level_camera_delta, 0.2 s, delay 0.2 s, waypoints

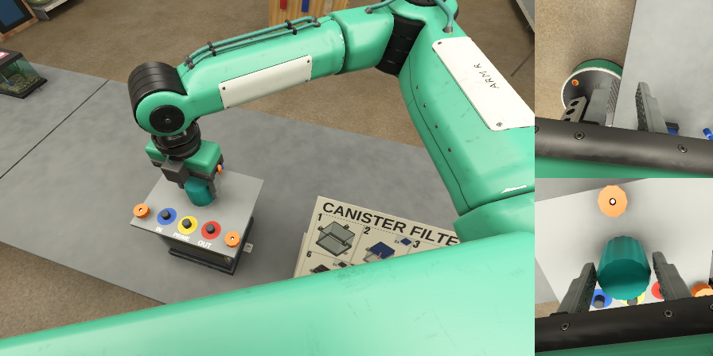R -134 419 263, 1 100 0, 95 -1 -30, 63. L -558 320 172, 0 100 -1, 30 1 95, 28. Base. Camera 637, 0 83 56, 100 0 0

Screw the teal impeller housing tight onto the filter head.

R500499500499395501500 L499500500500500500500 B500500500
